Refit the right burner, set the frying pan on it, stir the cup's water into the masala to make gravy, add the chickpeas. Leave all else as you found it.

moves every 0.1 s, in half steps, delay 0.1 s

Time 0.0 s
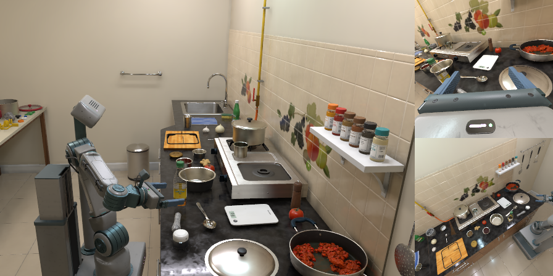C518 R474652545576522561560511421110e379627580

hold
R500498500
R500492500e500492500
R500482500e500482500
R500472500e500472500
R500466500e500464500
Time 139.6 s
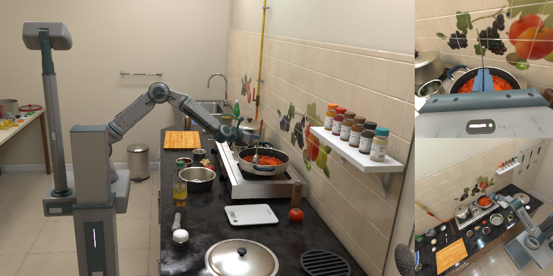C518 R570640686583521551553500415001e446581661

R505500614
R549504598
R577500579
R599498548
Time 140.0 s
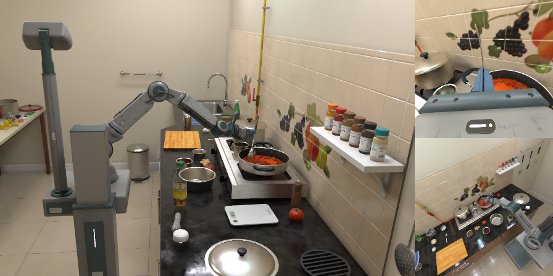C518 R570640708583521552553500415001e445584671

R612500512
R609500463
R594498429
R563498400
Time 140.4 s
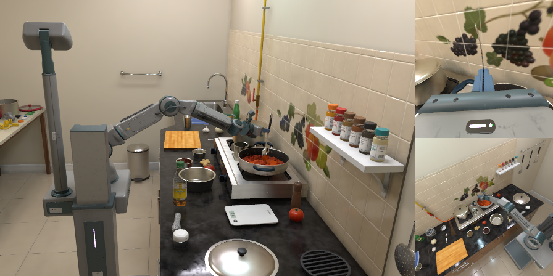C518 R591640713583521552553500415001e459602669

R530498389
R490498386
R454496395e473430460
R421496422
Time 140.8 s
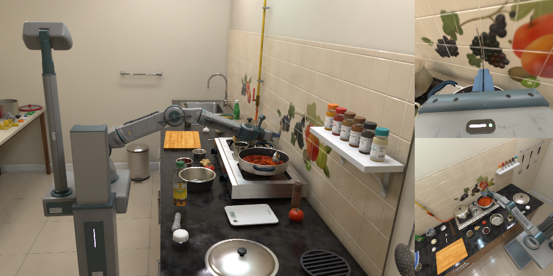C518 R598640692583521552553500415001e464606658

R399498453
R388500493
R389500529
R407500569
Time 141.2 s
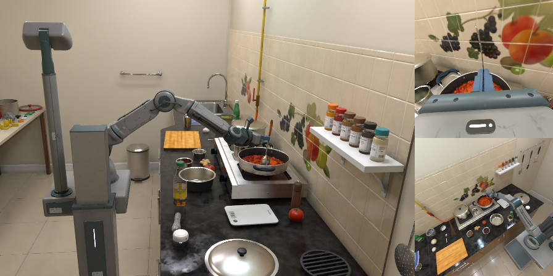C518 R580640681583520551552500415001e453587654

R432500594
R471500610
R507500613
R548502601
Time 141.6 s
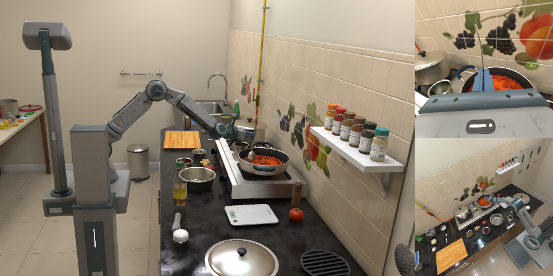C518 R566639697583520551553500415001e444579662

R576502582
R601500547
R610500513
R609498466
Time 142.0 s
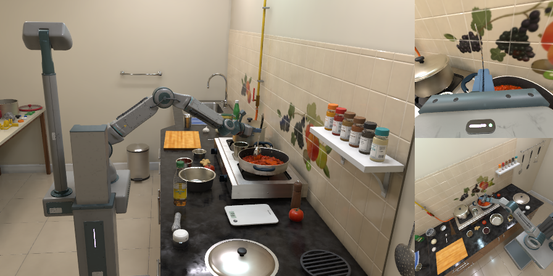C518 R579640714583521552553500415001e452591669

R595498430
R564498401
R531498387
R490498386
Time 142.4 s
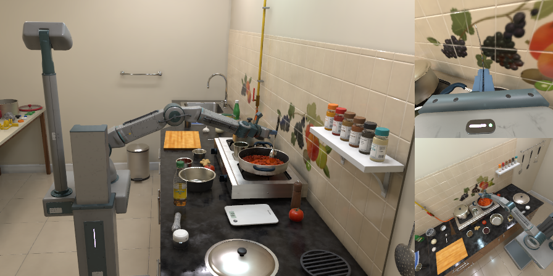C518 R598640704583521552553500415001e464608660

R454496395
R419496423e451402462
R398498452e438398480
R388500493e433404501
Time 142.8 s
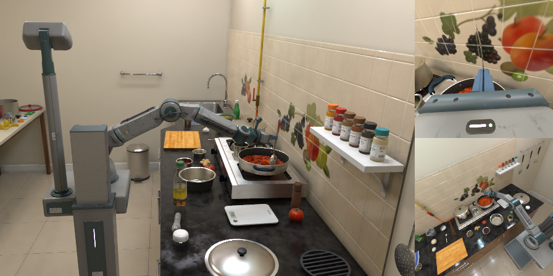C518 R591640683583520552553500415001e459597650

R390500528
R407500569
R432502594
R471502612
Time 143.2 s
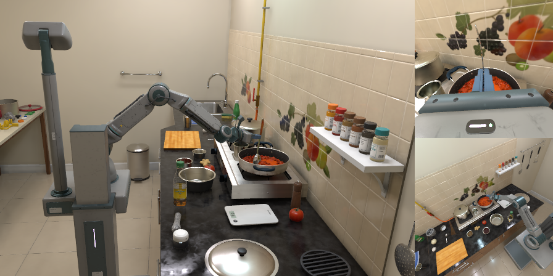C518 R570639686583520551552500415001e447580652

R507500613
R548500601
R578500581
R601502547
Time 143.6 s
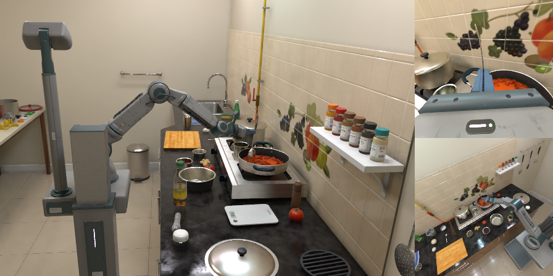C518 R570640708583521552553500415001e447582663

R610500513
R607498467
R595496430
R565498399
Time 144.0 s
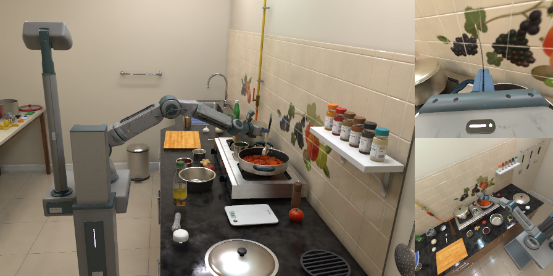C518 R590640713583521552553500415001e460601661

R533498386
R490496386
R454498395
R419496423
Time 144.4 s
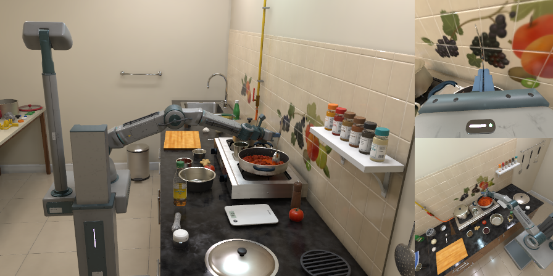C518 R598640692583521551553500415001e464606650

R398498452
R387498496
R389500529
R409500568
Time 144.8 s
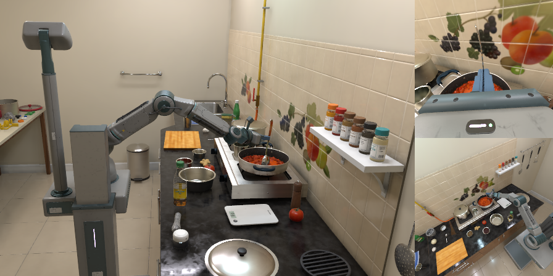C518 R580640681583520551552500415001e453587642

R434502593
R472502611
R507502613
R546500602
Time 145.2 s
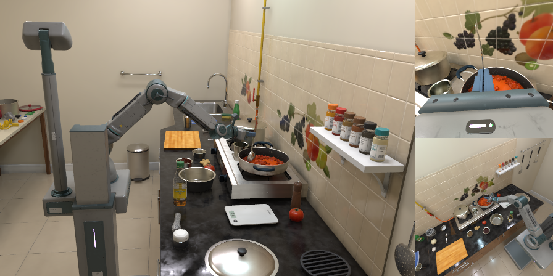C518 R566640697583521551553500415001e446579651

R577502584
R600500549
R609500515
R602498471
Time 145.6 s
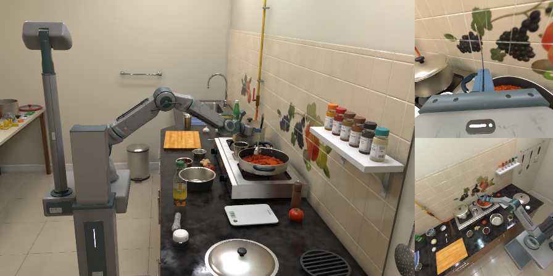C518 R579640715583521552553500415001e455591659

R588496440e552592462
R565496412
R539498396
R504498387
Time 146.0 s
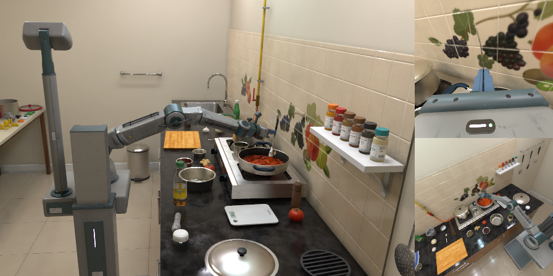C518 R597640705583521551553500415001e465609653

R470498387
R433496411
R405496439
R389498481
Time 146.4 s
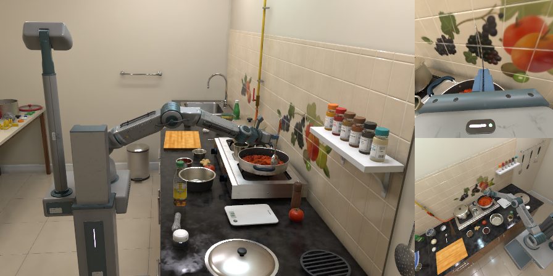C518 R593640684583521551552500415001e462600638

R387500516
R414502529
R456500519
hold
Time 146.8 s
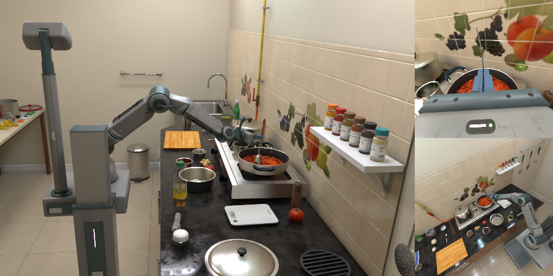C518 R572639684583520551552500415001e449583636

hold
hold
hold
hold
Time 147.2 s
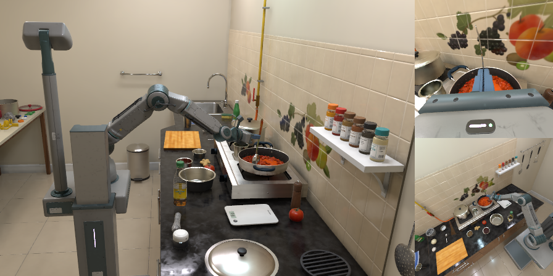C518 R571640684583521551553500415001e449582636

hold
hold
hold
R500496500
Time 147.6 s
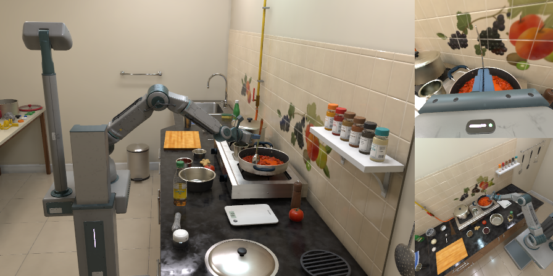C518 R571640684583521551553500415001e449582636

R500476500
R500452500
R498434501
R498428501
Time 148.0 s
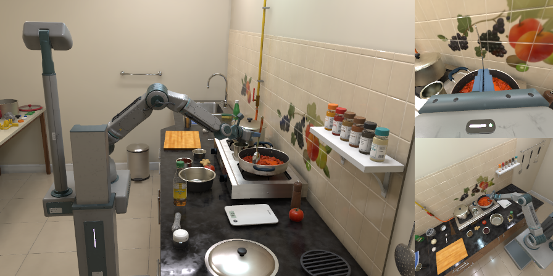C518 R571635684583521551553500415001e447581636

R500420500
R494420497498498501500
R474438493493494508500
R450468486485488515500
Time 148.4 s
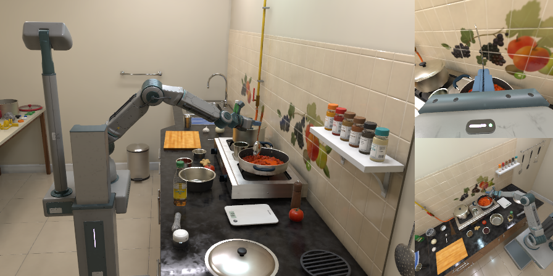C518 R570620684583521552553500415001e442576635

R420506476476482524500e443452512
R396534469467476533500
R380552465464472539500
R379560457461470543500
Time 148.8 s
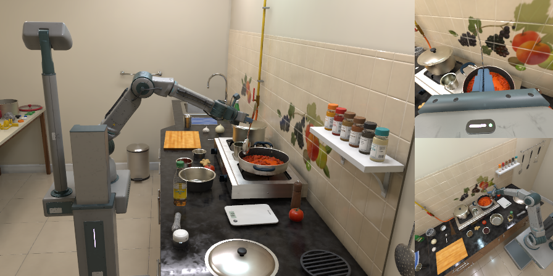C518 R556619680572541556562496422001e431567636

R386570449461468543500
R394578444462468540500
R406586441464466539500
R415590436463462537500
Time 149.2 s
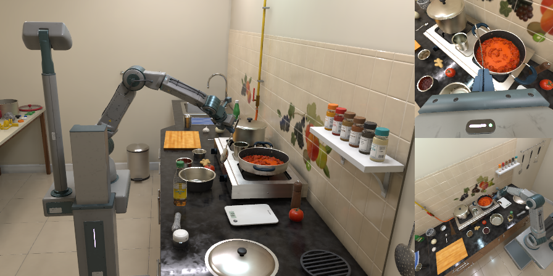C518 R534632671545572553578497437001e424562640

R426596432463460537500
R434600430465460536500e546530494
R442602428466460538500e555538494
R447606424466460538500
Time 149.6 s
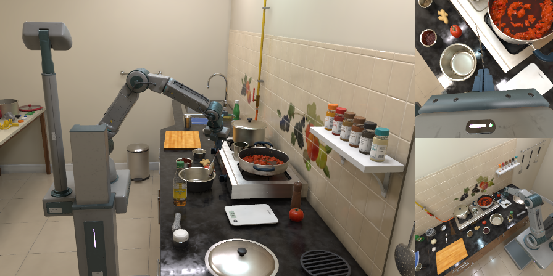C518 R518650658513591540591505459001e429565640

R453606423467458535500
R456606424467458535500
R458604420467458535500
R460604419468458535500
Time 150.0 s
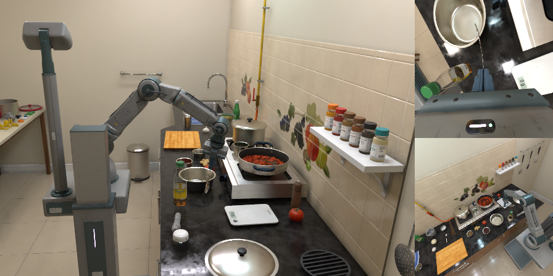C518 R509671642481597517596522482001e442575640

R464604422470460534500e563570512
R467600427471464531500e558572512
R475586443478472523500
R481570460485480515500
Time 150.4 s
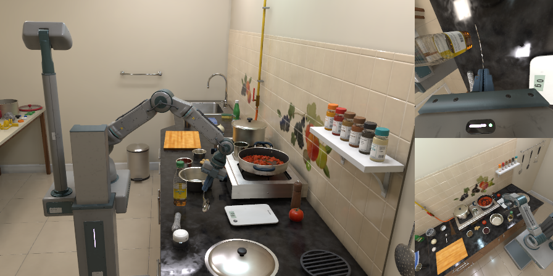C518 R501692626458590488591542501001e454589642

R489558479490490507500
R494554492
R500544500498500501500
R500532500
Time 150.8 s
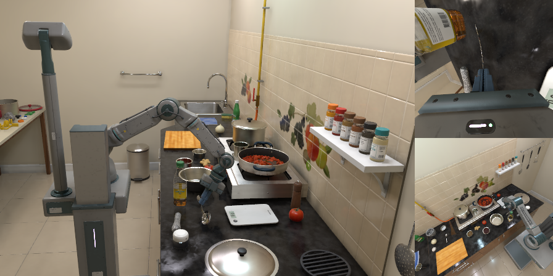C518 R499705621453585478587549505001e460598644

R500524500
R500520500
R500514500
R500506500500500500519
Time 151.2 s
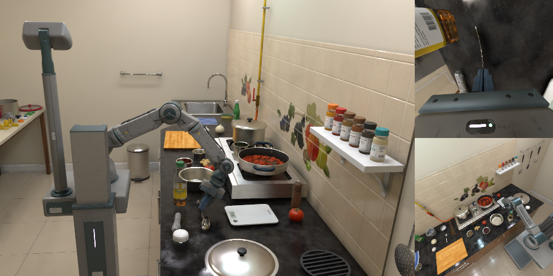C518 R499711621453585478587549505001e462601644

hold
R498504501
hold
hold
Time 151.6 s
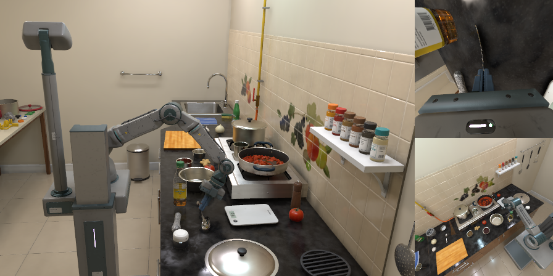C518 R499711621453585478587549505013e463602645

hold
hold
hold
hold
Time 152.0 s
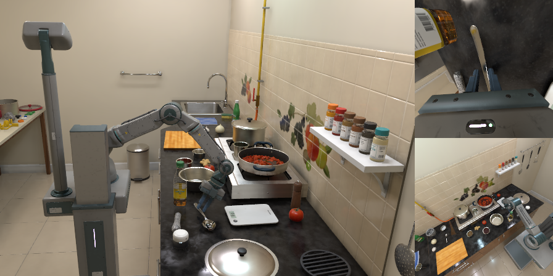C518 R499712621453585478587549505020e463602645

hold
hold
hold
hold
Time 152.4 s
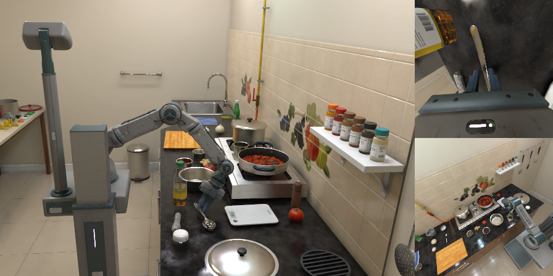C518 R499712621453585478587549505020e462602645

hold
hold
hold
hold
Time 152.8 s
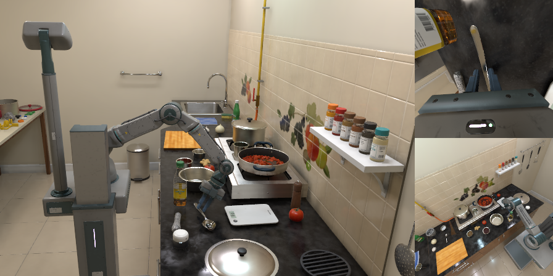C518 R499711621453585478587549505020e462602645

hold
hold
hold
hold
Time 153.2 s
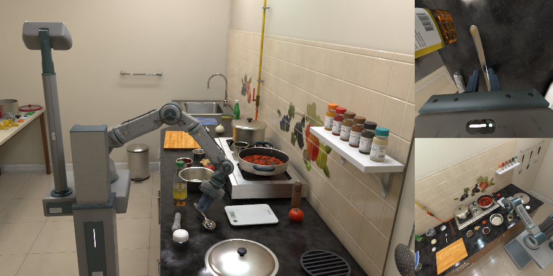C518 R499712621453585478587549505020e462602645

hold
hold
hold
hold
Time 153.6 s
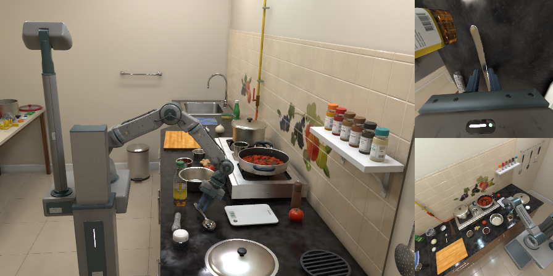C518 R499712621453585478587549505020e462602645

hold
hold
hold
R509476504
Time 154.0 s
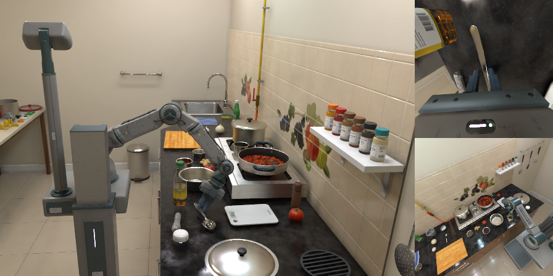C518 R499712621453585478587549505020e462602645

R518452509
R519432510e484472499
R513432511e480468497
R513438529503510494500
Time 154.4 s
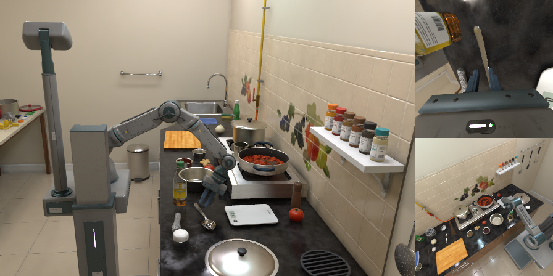C518 R501704622453585478587549505020e461599645

R513450556505520488500
R516462582508528485500
R519468596510534481540
R523472610512542476540
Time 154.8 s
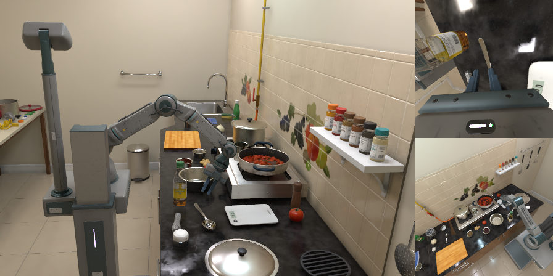C518 R504693632457589486590543496020e457592647

R525474618513546473540
R526476628514548470540e467462524
R527476630514550470540e466462525
R522478633516552469518
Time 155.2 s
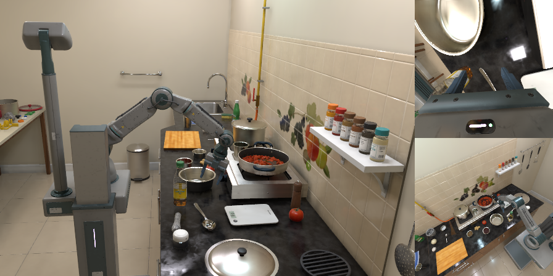C518 R509688655473596505592527471092e451585652

R515480632517552468500
R499486633518550466500
R484488630518548466500
R465494627519544463500
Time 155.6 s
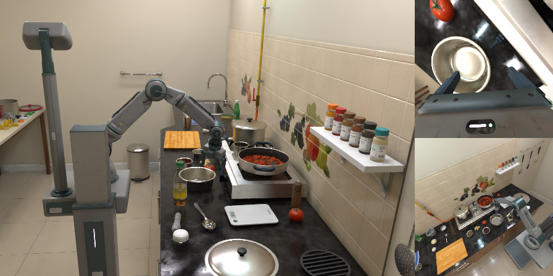C518 R513684682499598521580513442110e442576659

R447498623521540462500
R427506610519534463500
R413510597518530466500
R403516582516524467500e478484489
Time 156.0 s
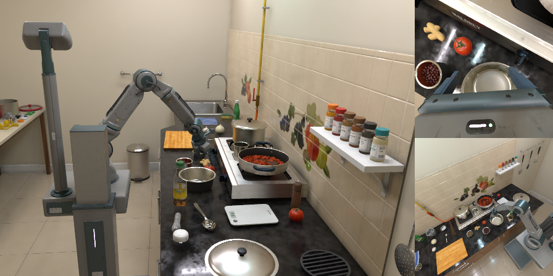C518 R503683707530590530563504423110e428567666

R396518570515520468500e496494493
R391518568515518468500e503506519
R389518569515518468500e504518550
R395518563514516470500e504528572
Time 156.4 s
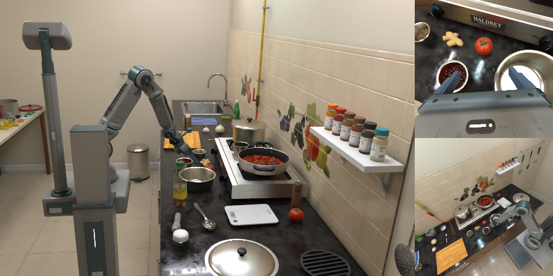C518 R482687723554577532551500414110e425566667

R407514555513514473500e501534585
R429510541511510478500e499532575
R449508529508508485500
R476504515
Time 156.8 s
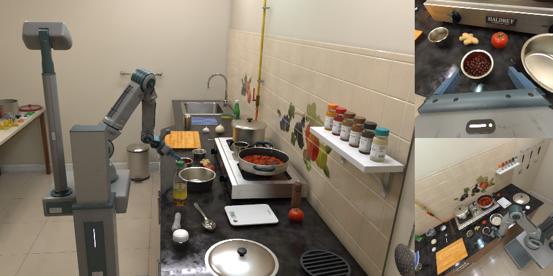C518 R462690734570563533542500409110e425572682

hold
hold
hold
R500500500
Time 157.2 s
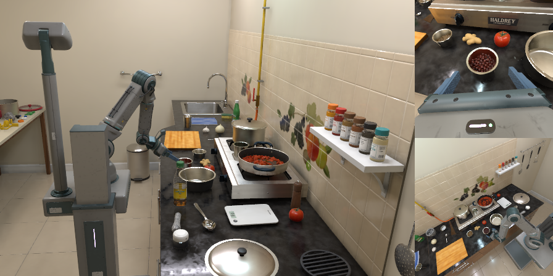C518 R459691736573560532540500408110e425574686

R506508503500496500500
R517524507500490500500
R532542513500484500500
R541556519500478500500
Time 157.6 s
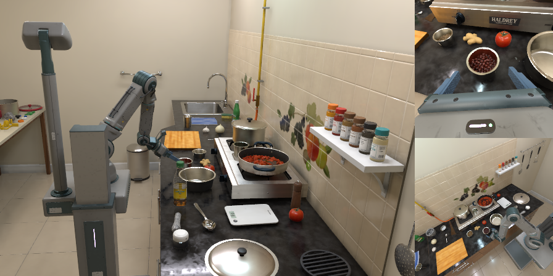C518 R461693737572560534543500410110e427575686

R544558520500478500500e568556496
R540552520500484500500e568556487
R535542520500490500500e556550487
R531534520
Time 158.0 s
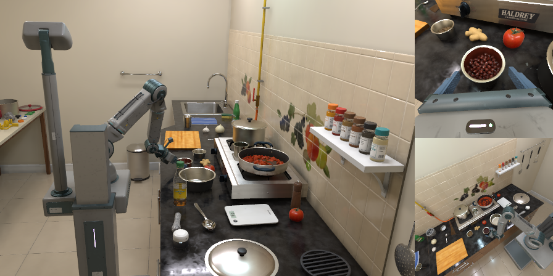C518 R469704740567560543555500416110e440586686

R528528519
R524526517
R518518513
hold
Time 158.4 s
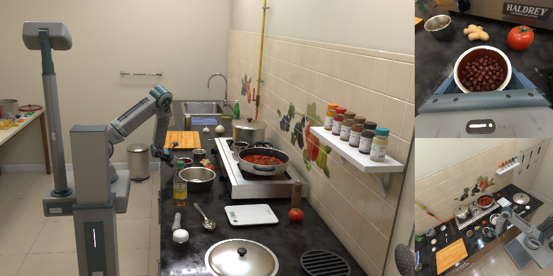C518 R475710744566560545556500417110e445593686

R501500502
hold
R500500500500500500460
R500500500500500500460
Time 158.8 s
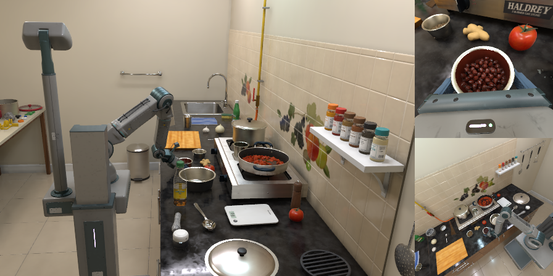C518 R476711745566560545556500417110e446594686

R500500500500500500460
hold
hold
hold
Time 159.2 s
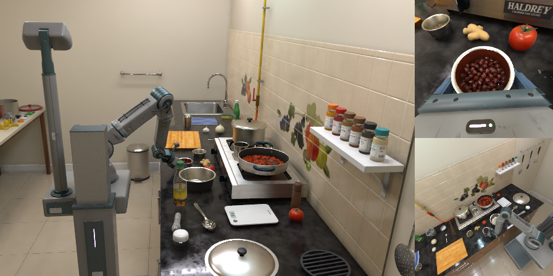C518 R476711745566560545556500417110e446594686

R500500500500500500471
hold
hold
hold
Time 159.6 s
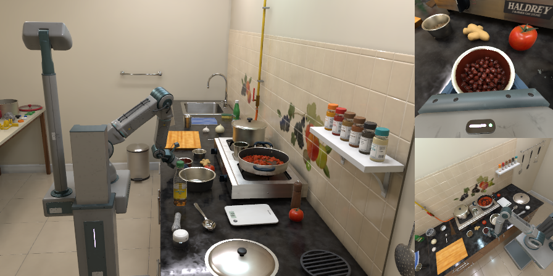C518 R476711745566560545556500417089e446594687

R500496500
R500476500
R500454500
R501442497
